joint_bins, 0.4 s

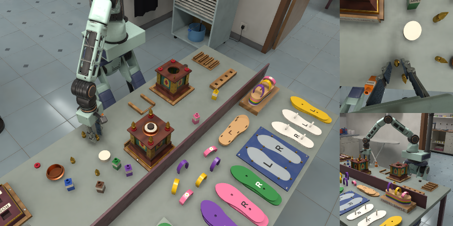R joints 35 49 -20 95 24 41 -87, 374 -404 816, 0 0 -100, 33 -94 0, 34. Torso joints 354. Base. Camera 1030 -713 1746, -41 52 -75, 73 68 6

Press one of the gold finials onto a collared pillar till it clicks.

128 128 128 128 128 128 128 0 128 128 128 128
